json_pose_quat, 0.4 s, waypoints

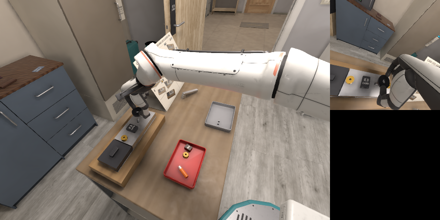R 805 -68 128, -3 0 -100, 96 -28 -3, 22, tips 24 37 155, 24 96 156, 9 64 89, -14 60 80, -31 60 73. Base. Camera 444 241 581, 41 -58 -70, -85 -53 -7
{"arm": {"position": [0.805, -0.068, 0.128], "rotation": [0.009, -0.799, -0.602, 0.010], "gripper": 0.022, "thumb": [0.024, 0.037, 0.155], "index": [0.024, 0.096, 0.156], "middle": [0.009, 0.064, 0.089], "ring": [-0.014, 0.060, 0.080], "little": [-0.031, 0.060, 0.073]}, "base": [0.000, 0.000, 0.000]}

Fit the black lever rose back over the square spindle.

{"arm": {"position": [0.809, -0.071, 0.120], "rotation": [0.008, -0.792, -0.611, 0.002], "gripper": 0.006, "thumb": [0.024, 0.044, 0.153], "index": [0.025, 0.092, 0.154], "ring": [-0.014, 0.061, 0.080], "little": [-0.031, 0.060, 0.072]}}
